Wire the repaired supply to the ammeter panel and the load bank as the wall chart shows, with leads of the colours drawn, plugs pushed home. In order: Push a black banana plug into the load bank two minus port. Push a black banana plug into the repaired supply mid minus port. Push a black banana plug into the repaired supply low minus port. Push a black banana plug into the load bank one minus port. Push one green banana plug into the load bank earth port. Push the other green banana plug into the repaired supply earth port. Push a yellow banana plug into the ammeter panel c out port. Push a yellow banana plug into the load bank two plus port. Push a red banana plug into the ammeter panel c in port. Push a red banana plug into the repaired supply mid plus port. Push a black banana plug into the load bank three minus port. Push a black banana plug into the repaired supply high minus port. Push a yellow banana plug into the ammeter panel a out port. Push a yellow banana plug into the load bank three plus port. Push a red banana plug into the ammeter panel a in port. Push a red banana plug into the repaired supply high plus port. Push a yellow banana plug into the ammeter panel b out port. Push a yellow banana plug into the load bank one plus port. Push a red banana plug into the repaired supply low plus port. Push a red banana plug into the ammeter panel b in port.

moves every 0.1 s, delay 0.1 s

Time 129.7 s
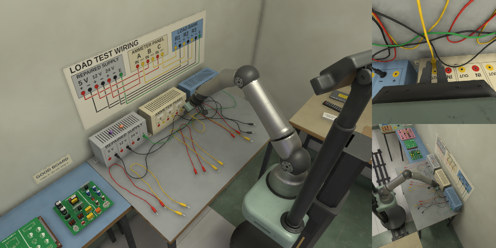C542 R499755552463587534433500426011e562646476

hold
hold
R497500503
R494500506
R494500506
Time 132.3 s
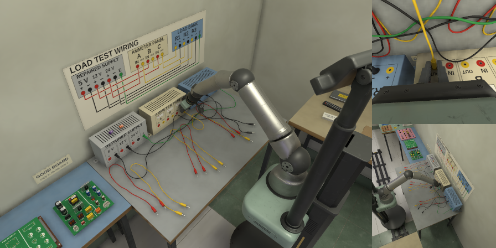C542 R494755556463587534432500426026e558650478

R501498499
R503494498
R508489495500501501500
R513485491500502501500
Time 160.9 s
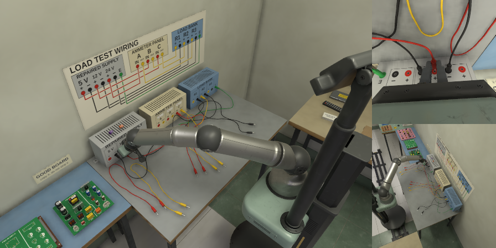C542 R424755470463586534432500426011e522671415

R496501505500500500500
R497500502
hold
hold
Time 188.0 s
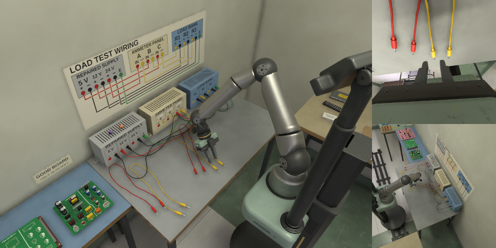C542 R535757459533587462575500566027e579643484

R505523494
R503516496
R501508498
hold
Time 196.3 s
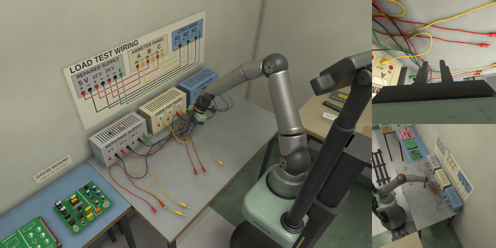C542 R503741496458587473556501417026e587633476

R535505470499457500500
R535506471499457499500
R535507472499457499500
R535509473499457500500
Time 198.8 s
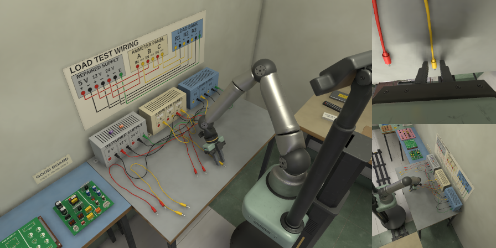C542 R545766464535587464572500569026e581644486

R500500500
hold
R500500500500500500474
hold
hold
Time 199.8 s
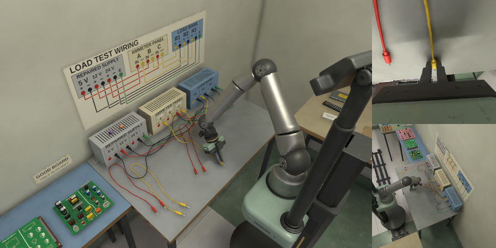C542 R545763465534587464573500568011e583643485

R503474518500514500500
R505472531500523500500
R507473543499532500500
R507478551499538500500
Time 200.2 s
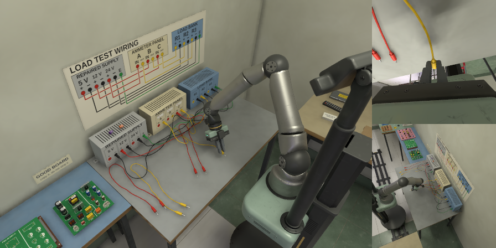C542 R546753475523587456589500546011e591637482

R507483555500540500500
R506487558500541500500
R506489560500541500500
R505492561500541500500
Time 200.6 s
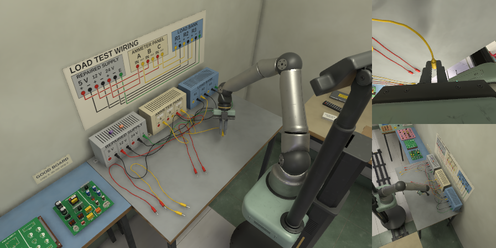C542 R549745500493586450599500485011e604636484

R504495562500541500500
R503497563501541500500
R503498564501541500500
R502499565501541500500
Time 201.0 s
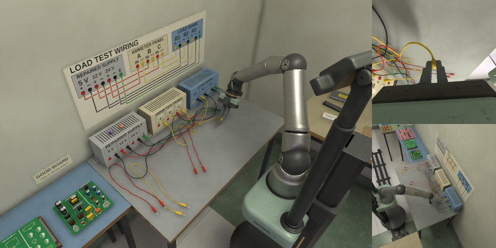C542 R550743528465587464571500429011e610639487

R501501565500542500500
R500504565500542500500
R500505566501541500500
R498508566501541500500
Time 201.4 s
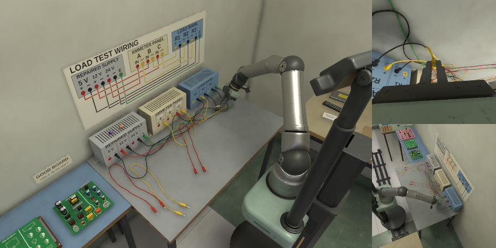C542 R551744561450587496507499400011e610645493

R496510565501542499500
R493513563501540499500
R490514558501536499500
R488516547501529500500
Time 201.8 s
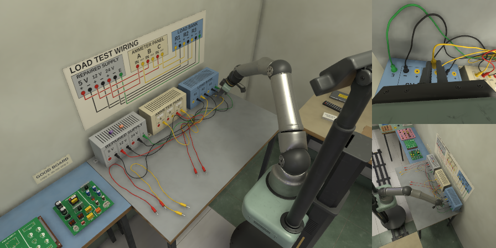C542 R549748586455587521455499411011e601651498

R486516534502520500500
R489513521501511499500
R491509511501504499500
R495504504501501500500
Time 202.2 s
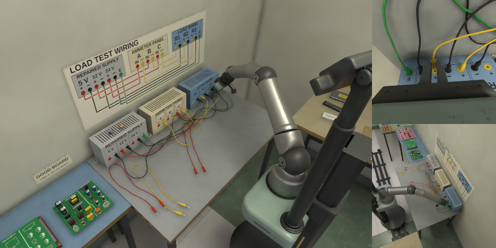C542 R543754600463587533433500426011e588663503

hold
hold
hold
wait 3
R499501502
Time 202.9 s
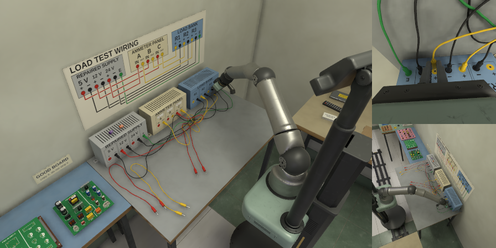C542 R543755600463587534433500426011e588663503

R497501503
R496500504
R495499504
R497500503
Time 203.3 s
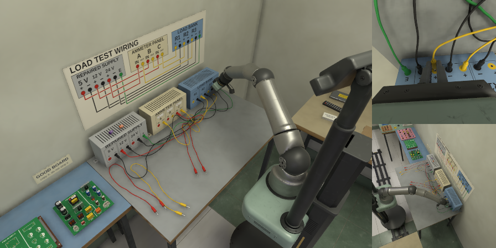C542 R542755601463587534433500426011e587665503

hold
hold
hold
R497501503
R494501506
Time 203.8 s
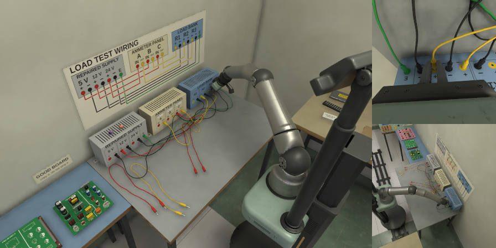C542 R541755602463587534433500426011e587666504

R492500508
R492500508
R492500508
R492500508
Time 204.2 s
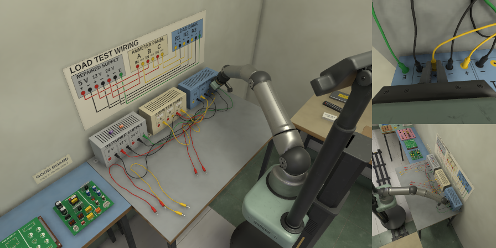C542 R539755604464587532433499426011e585670505

R495500506
R498500502
R499500502
hold
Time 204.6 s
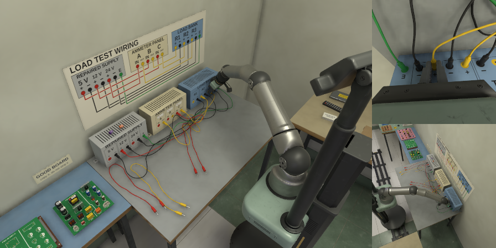C542 R539755604463587533433500426011e585670505

hold
R500500500500500500500
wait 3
R500500500500500500516
hold
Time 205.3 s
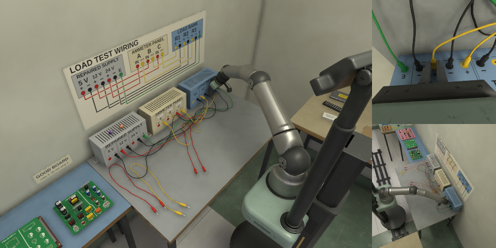C542 R539755604463587533433500426013e585669505

hold
hold
R500499499
R502495497
R504489491501500500500
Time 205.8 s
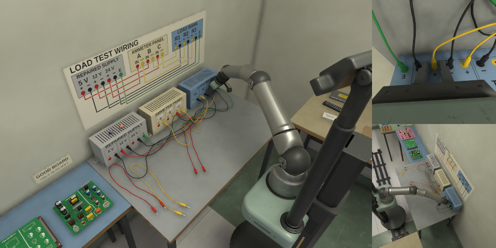C542 R539754604463587533433500426027e585668504

R504483480
R502480468500496501500
R498481454500490500500
R495484444500482500500
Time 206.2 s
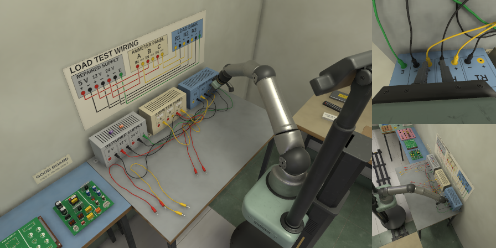C542 R540747593461586532436500423027e590652496

R490488437499473500500
R489492435499467500500
R487495434499464500500
R487496433499463500500
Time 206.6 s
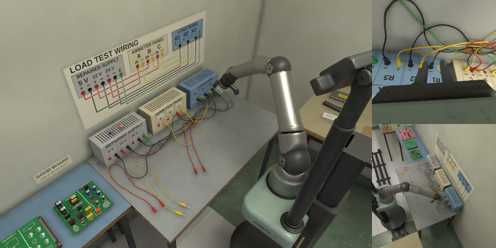C542 R536742565452586514473501404027e601641489

R488498433499463500500
R488500433499463500500
R488501434499463500500
R488502434499462500500
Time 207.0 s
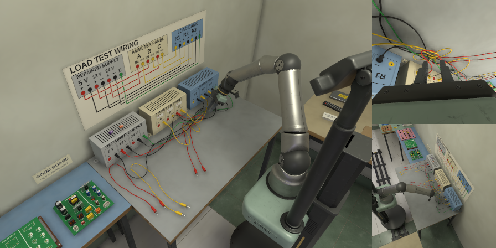C542 R531741535452587486528500404027e604637485

R488503434500462500500
R488505435500463500500
R489506436499463500500e483499497
R490507437499463500500e480500497
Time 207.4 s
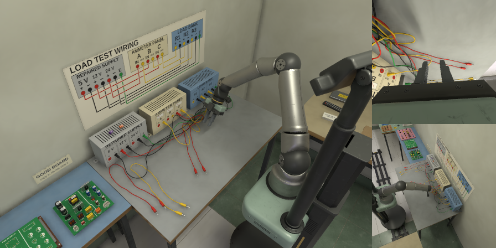C542 R527743506467587463576501435027e600636483

R490509437500463500500e479502498
R491510438500464499500
R491511441500464499500
R493511446499465500500
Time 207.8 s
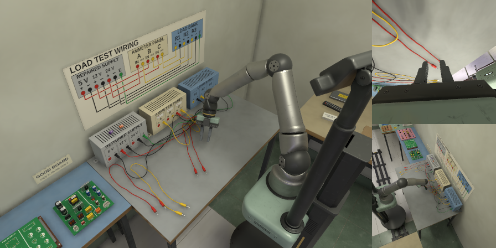C542 R523747478493587451599500485027e589637482

R495511456499469500500
R496510467500475500500
R498508479500483500500
R499505488500490500500
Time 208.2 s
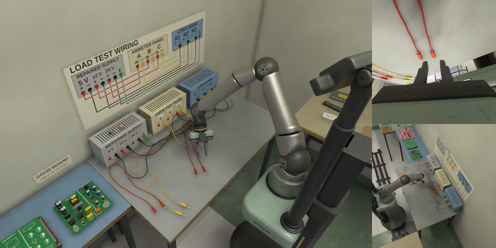C542 R521752462513587452597500526027e580640482

hold
hold
hold
R500506498
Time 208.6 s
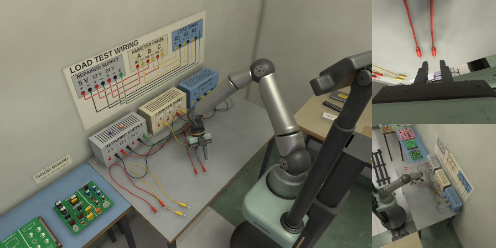C542 R521753458517587453594500534027e578641482

R501513496
R503521494
R504527493500501500500
R503524494
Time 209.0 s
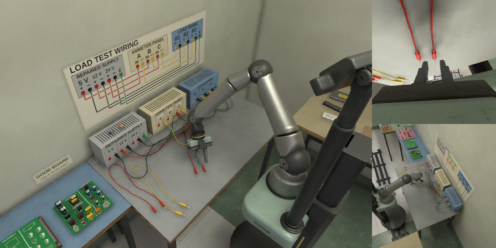C542 R522760456517587453594500534027e575645484

R501515495
R501507497
hold
hold
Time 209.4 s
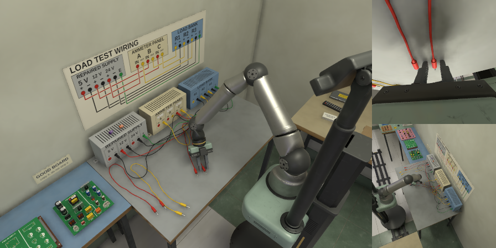C542 R523766455517586453594500533027e573648485

hold
R500500501500500500474
hold
R500500500
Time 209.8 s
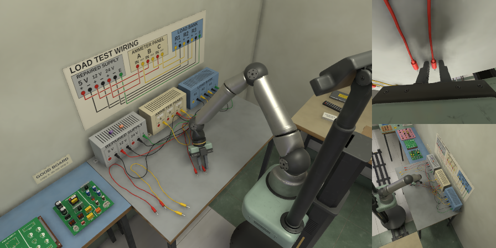C542 R523766455517587453594500533011e573648485

hold
R500498500
R500494500500501500500
R498487501500505500500
R495478503500512500500
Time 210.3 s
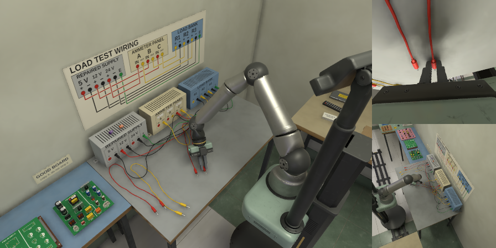C542 R523764455516587453595500532011e575646484

R490472508500522500500
R484468516500532500500
R476469525499539500500
R471474531499542500500
